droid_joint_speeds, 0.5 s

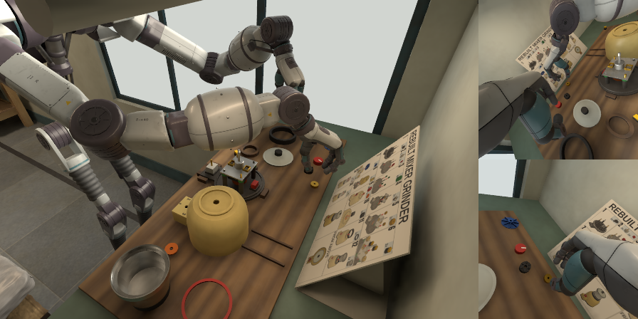R joints 84 4 -64 55 48 -60 17, 911 157 97, -1 0 -100, 86 51 -1, 34, tips 21 32 153, 33 86 154, 9 86 154. L joints 53 39 -15 102 54 -87 -5, 740 303 196, 0 0 -100, -87 50 1, 13, tips 24 -35 133, 26 -82 136, 9 -55 92. Torso joints 517. Base. Camera 1026 -507 629, -40 67 -62, 87 50 -2

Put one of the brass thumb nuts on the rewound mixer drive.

[-0.03, -0.01, 0.00, -0.05, -0.02, 0.05, -0.02, 0.67, 0.000, 0.000, 0.000, 0.000, 0.000, 0.000, 0.000, 0.000, 0.000, 0.00, 0.00, 0.00, 0.00, 0.00, 0.00, 0.00, 0.89, 0.000, 0.000, 0.000, 0.000, 0.000, 0.000, 0.000, 0.000, 0.000, 0.000, 0.000, 0.000, 0.000]
